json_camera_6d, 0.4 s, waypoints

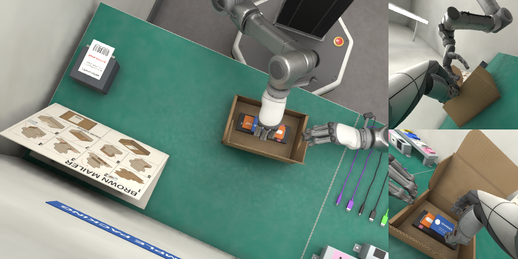R 227 -22 1313, -1 17 99, -27 95 -16, 55, tips 13 15 134, 25 86 135, 7 87 135, -11 87 132. L 355 24 1339, -80 21 56, 60 30 74, 0, tips 18 -48 134, 25 -60 137, 7 -57 135, -11 -52 132. Base. Camera 1414, 0 -14 -99
{"right": {"position": [0.227, -0.022, 1.313], "rotation": [0.963, 0.267, -0.040, -0.270, 0.949, -0.164], "gripper": 0.055, "thumb": [0.013, 0.015, 0.134], "index": [0.025, 0.086, 0.135], "middle": [0.007, 0.087, 0.135], "ring": [-0.011, 0.087, 0.132]}, "left": {"position": [0.355, 0.024, 1.339], "rotation": [0.011, -0.930, 0.367, 0.596, 0.301, 0.744], "gripper": 0.000, "thumb": [0.018, -0.048, 0.134], "index": [0.025, -0.060, 0.137], "middle": [0.007, -0.057, 0.135], "ring": [-0.011, -0.052, 0.132]}, "base": [0.000, 0.000, 0.000]}

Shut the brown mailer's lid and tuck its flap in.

{"right": {"position": [0.230, -0.027, 1.213], "rotation": [0.981, 0.191, -0.030, -0.191, 0.936, -0.296], "gripper": 0.039, "thumb": [0.014, 0.023, 0.134], "index": [0.025, 0.077, 0.135], "middle": [0.007, 0.077, 0.135], "ring": [-0.011, 0.076, 0.132]}, "left": {"position": [0.355, 0.024, 1.342], "rotation": [0.012, -0.930, 0.368, 0.600, 0.301, 0.741], "gripper": 0.000, "thumb": [0.017, -0.049, 0.133], "index": [0.024, -0.054, 0.135], "middle": [0.007, -0.056, 0.135], "ring": [-0.011, -0.052, 0.132]}, "base": [0.000, 0.000, 0.000]}
